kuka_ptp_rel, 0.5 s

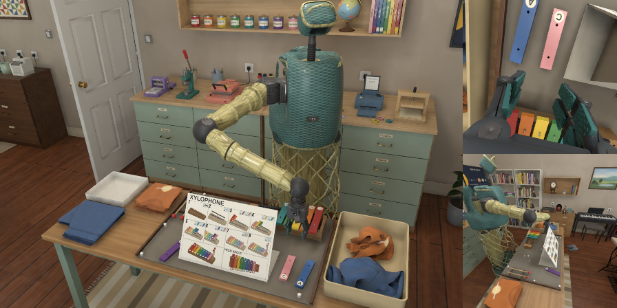R joints 87 38 72 101 85 72 -93, 711 -118 145, -1 0 -100, -39 -92 0, 59. Torso joints 784. Base. Camera 2045 -275 1266, -87 -7 -48, -5 100 -5

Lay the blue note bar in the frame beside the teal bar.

PTP_REL {A1 -3.50, A2 -9.96, A3 1.23, A4 -23.35, A5 5.15, A6 -0.98, A7 -11.75}
SET_torso({t1 -1.0})
